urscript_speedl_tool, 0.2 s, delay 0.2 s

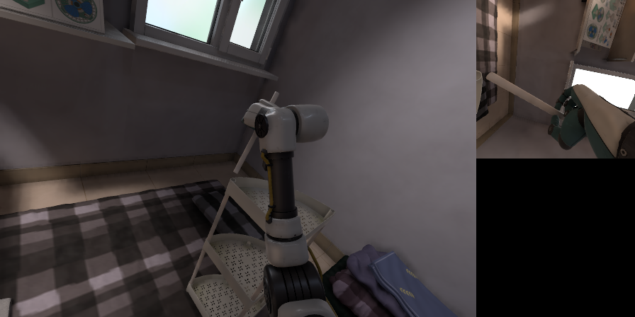R 136 204 599, 33 51 80, -91 -6 41, 0, tips 18 36 105, 20 58 106, 6 45 62, -10 43 56, -20 38 54. Base. Head -41 6. Camera 1062, 16 46 87, 94 -33 0

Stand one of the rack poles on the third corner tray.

speedl(in_tool([0.031, -0.003, 0.021, -0.01, -0.05, 0.02]), a=5)
rq_move(255)
set_thumb([0.000, 0.000, 0.000])
set_index([0.000, 0.000, 0.000])
set_middle([0.000, 0.000, 0.000])
set_ring([0.000, 0.000, 0.000])
set_little([0.000, 0.000, 0.000])
set_base([0.000, 0.000, 0.00])
set_head([0.00, 0.00])
